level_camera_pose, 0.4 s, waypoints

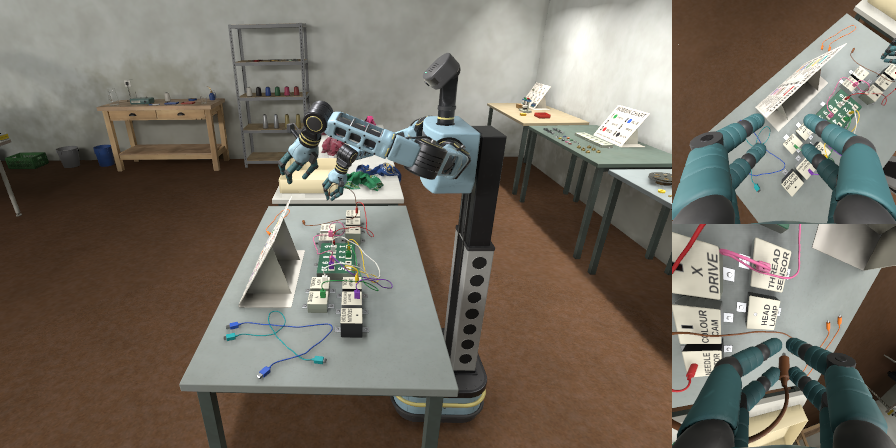R -43 678 1752, -38 92 15, -92 -34 -21, 3, tips 19 -9 131, 19 10 131, -19 12 132, -19 -11 132. L -134 384 1181, -38 83 41, 74 0 68, 40, tips 19 28 131, 19 -28 131, -19 -28 131, -19 28 131. Base. Camera 888, -1 43 90, 100 2 0
R489670688462592515408466479003t500500500i500500500m500500500r500500500 L467596545462583541574500568040t500500500i500500500m500500500r500500500 B500500500

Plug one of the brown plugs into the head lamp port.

R493684688472593523423492437003m500464475r500536475 L467596545462583541574500568039
